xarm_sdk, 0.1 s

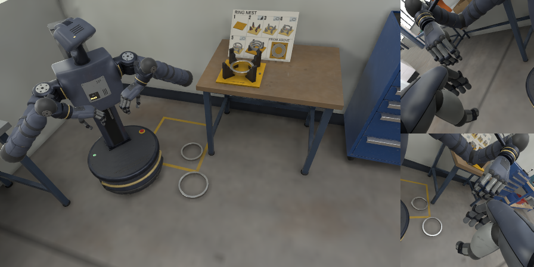R 399 -90 884, 0 14 -99, 0 99 14, 39, tips 15 20 125, 21 74 126, 4 74 125, -12 74 122, -27 76 109. L 399 87 882, 0 -14 -99, -1 99 -14, 40, tips 15 -19 125, 21 -74 125, 4 -74 125, -13 -74 121, -27 -76 109. Base. Camera 1368 -107 1624, -60 34 -72, 56 82 -8
right.set_servo_cartesian([399.3, -90.2, 883.8, 172.1, 0.0, -180.0])
right.set_gripper_position(346)
right.move_thumb(15.0, 19.6, 124.7)
right.move_index(21.0, 73.5, 125.6)
right.move_middle(4.0, 73.9, 124.9)
right.move_ring(-12.5, 74.3, 121.9)
right.move_little(-27.2, 76.0, 109.0)
left.set_servo_cartesian([398.8, 87.2, 882.3, -172.1, -0.1, -179.6])
left.set_gripper_position(351)
left.move_thumb(15.1, -19.2, 124.6)
left.move_index(21.4, -74.0, 125.3)
left.move_middle(4.1, -73.7, 125.3)
left.move_ring(-12.8, -74.4, 121.4)
left.move_little(-27.5, -76.3, 109.3)
base.move(0.0, 0.0, 0.0)

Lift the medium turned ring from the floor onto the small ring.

right.set_servo_cartesian([398.8, -90.9, 884.0, 172.1, 0.1, -180.0])
right.set_gripper_position(345)
right.move_thumb(15.1, 19.6, 124.7)
right.move_index(20.9, 73.5, 125.5)
right.move_middle(4.0, 73.8, 124.9)
right.move_ring(-12.5, 74.1, 121.9)
right.move_little(-27.1, 75.5, 109.3)
left.set_servo_cartesian([398.3, 86.6, 882.7, -172.1, 0.0, -179.6])
left.set_gripper_position(347)
left.move_thumb(15.2, -19.2, 124.7)
left.move_index(22.1, -73.9, 125.7)
left.move_middle(4.7, -73.2, 125.5)
left.move_ring(-12.7, -74.7, 121.4)
left.move_little(-27.7, -75.7, 109.2)
base.move(-59.0, -3.4, 7.1)
